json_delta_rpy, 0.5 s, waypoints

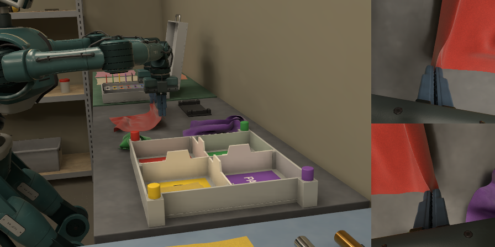R 499 -34 59, 0 1 -100, 100 1 0, 2. L 497 196 58, -2 1 -100, -100 0 2, 2. Base. Camera 310 -1491 401, 18 95 -25, 98 -19 -4

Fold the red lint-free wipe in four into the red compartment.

{"right": {"position": {"x": 39.9, "y": 0.3, "z": -38.8}, "rotation": {"roll": 0.4, "pitch": -0.3, "yaw": 0.0}}, "left": {"position": {"x": 39.3, "y": 0.9, "z": -38.9}, "rotation": {"roll": 0.0, "pitch": -0.7, "yaw": 0.0}, "grip": 0.00}, "base": {"forward": 0.0, "left": 0.1, "turn_left": 0.0}}
